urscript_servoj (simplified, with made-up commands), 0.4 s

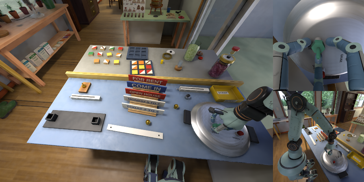R joints 23 2 126 7 42 10, 315 -133 82, 0 0 -100, 80 -60 0, 36, tips 0 -27 146, 23 13 147, -23 13 147. Torso joints 144. Base. Head 15 54. Camera 55 229 604, 57 15 -81, 26 -97 0
servoj([0.3929, 0.0298, 2.2006, 0.1137, 0.7256, 0.1763])
rq_move(190)
set_thumb([0.000, -0.027, 0.146])
set_index([0.023, 0.013, 0.147])
set_middle([-0.023, 0.013, 0.147])
set_torso([0.144])
set_base([0.000, 0.000, 0.0000])
set_head([0.2624, 0.9429])

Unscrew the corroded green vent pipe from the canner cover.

servoj([0.3926, 0.0315, 2.1984, 0.1122, 0.7290, 1.0867])
set_thumb([0.000, -0.026, 0.146])
set_index([0.023, 0.012, 0.146])
set_base([0.000, 0.000, -0.0001])
